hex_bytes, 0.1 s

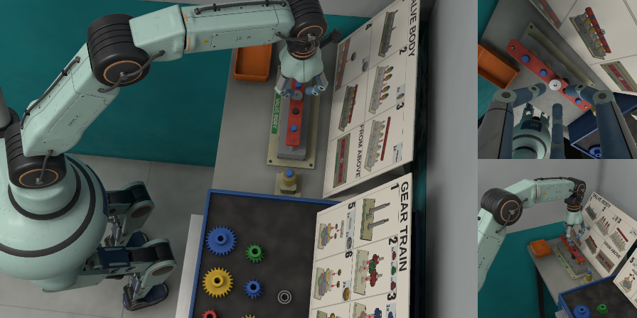R 82 1307 756, 0 100 0, 9 0 -100, 34, tips 0 -29 146, 20 12 145, -20 12 145. Base. Camera 1458, -4 91 41, 100 4 0

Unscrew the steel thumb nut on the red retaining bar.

7FE7F781F7FF7FD8F1B4F800800800800800800800800800800800800
